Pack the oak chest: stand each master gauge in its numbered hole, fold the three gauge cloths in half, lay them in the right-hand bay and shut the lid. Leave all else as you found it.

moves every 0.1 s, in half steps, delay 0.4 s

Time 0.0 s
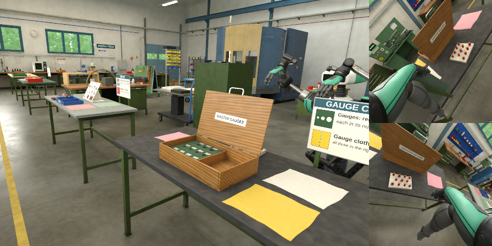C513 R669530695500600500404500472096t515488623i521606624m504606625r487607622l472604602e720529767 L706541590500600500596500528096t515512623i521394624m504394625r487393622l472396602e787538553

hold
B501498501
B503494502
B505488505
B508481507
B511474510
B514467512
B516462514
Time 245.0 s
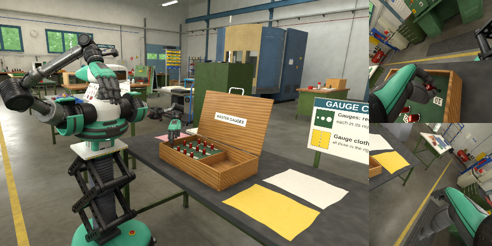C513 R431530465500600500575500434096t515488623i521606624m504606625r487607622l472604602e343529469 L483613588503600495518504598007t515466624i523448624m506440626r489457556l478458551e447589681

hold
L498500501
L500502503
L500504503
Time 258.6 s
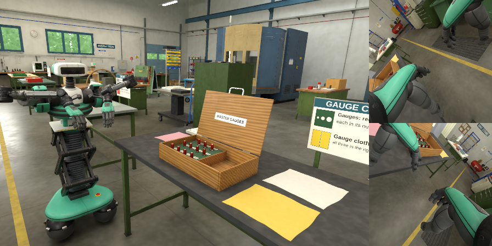C513 R341594592500600500588500452062t514509625i521586626m504585625r488586622l472588610e235548588 L374595619500600500470500595096t515512623i521395624m504393625r487393622l472397603e390535721

B496506500
B499505500
B501509500
B502516500
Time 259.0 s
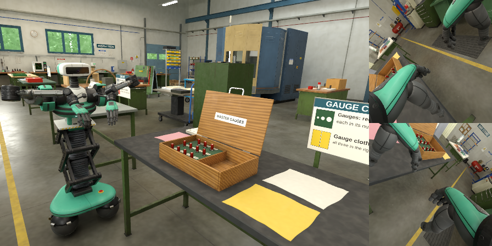C513 R343595603500600500588500452062t514509625i521586626m504585625r488586622l472588610e237548601 L376595630500600500469500595096t515512623i521395624m504393625r487393622l472397603e392535735

B503524500
B503532500
B504539500
B505545500
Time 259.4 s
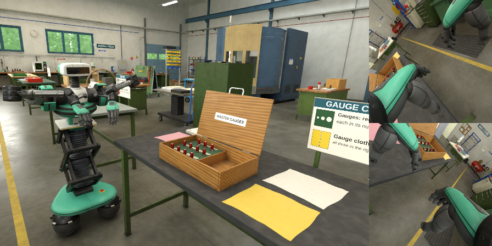C513 R345595605500600500588500452062t514509625i521586626m504585625r488586622l472588610e239548604 L377595632500600500469500595096t515512623i521395624m504393625r487393622l472397603e394535737

B505550500
B506556500
B506560500
B507564500
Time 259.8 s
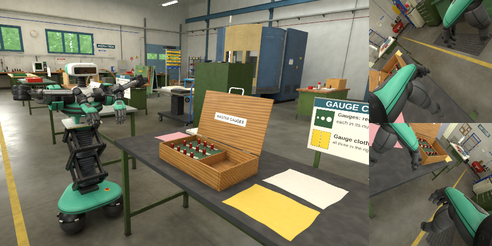C513 R356595613500600500588500453062t514509625i521586626m504585625r488586622l472588610e249548611 L389595640500600500469500595096t515512623i521395624m504393625r487393622l472397603e404534744

B507568500
B508571500
B507572500
B507573500
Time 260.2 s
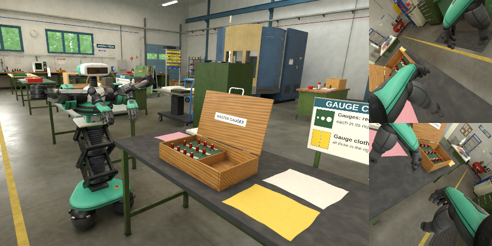C513 R376595626500600500588500453062t514509625i521586626m504585625r488586622l472588610e267548623 L408595653500600500469500595096t515512623i521395624m504393625r487393622l472397603e422534756

B508574500
B508573500
B508571500
B507569500
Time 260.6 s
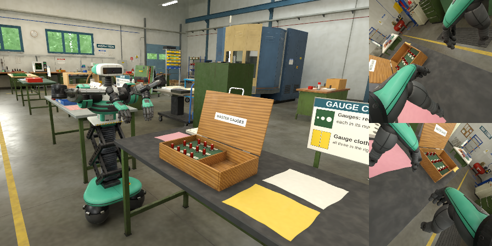C513 R397595640500600500588500453062t514509625i521586626m504585625r488586622l472588610e291548639 L429595667500600500469500595096t515512623i521395624m504393625r487393622l472397603e446535772

B507567500
B506563500
B506558500
B506553500
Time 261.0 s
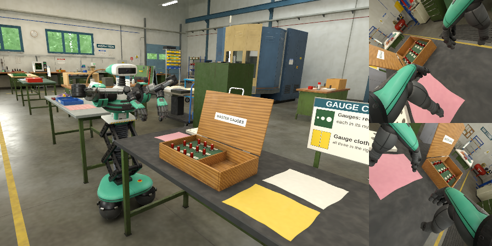C513 R422595657500600500588500453062t514509625i521586626m504585625r488586622l472588610e316548656 L454595684500600500469500595096t515512623i521395624m504393625r487393622l472397603e470535789

B505548500
B504542500
B504535500
B503528500
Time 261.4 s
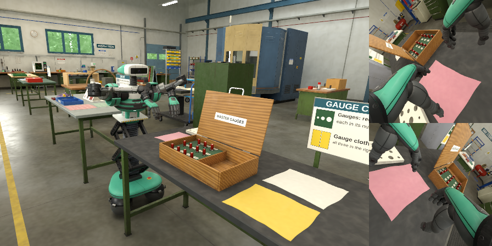C513 R443595672500600500588500453062t514509625i521586626m504585625r488586622l472588610e337548670 L476595699500600500469500595096t515512623i521395624m504393625r487393622l472397603e492535804

B502521500
B501514500
hold
hold
